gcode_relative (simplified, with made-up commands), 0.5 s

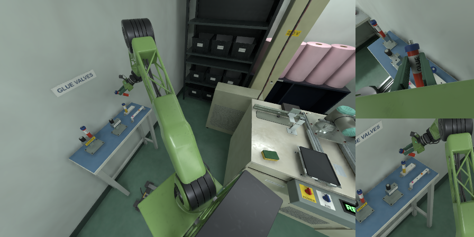R 976 -34 288, 23 80 -55, 97 -22 9, 24. Base. Camera 0 142 877, 52 -45 -73, -65 -76 0

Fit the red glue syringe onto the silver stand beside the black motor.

G91 G1 X-58.8 Y74.5 Z-9.0 A33.2 B-4.6 C0.2 S17.5
